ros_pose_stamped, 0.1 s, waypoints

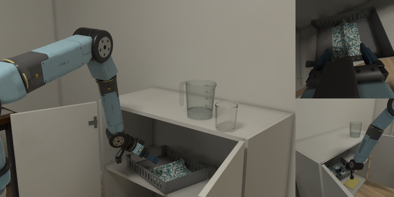R 317 -811 561, -17 -75 -64, -98 22 0, 94. Camera -685 247 1205, 67 -70 -24, -73 -69 -1
pose: {position: {x: 0.3175, y: -0.8113, z: 0.5615}, orientation: {x: 0.566, y: -0.706, z: 0.266, w: 0.331}}
gripper: {position: 0.0936}

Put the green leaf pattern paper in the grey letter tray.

pose: {position: {x: 0.3327, y: -0.7484, z: 0.5951}, orientation: {x: 0.566, y: -0.716, z: 0.254, w: 0.321}}
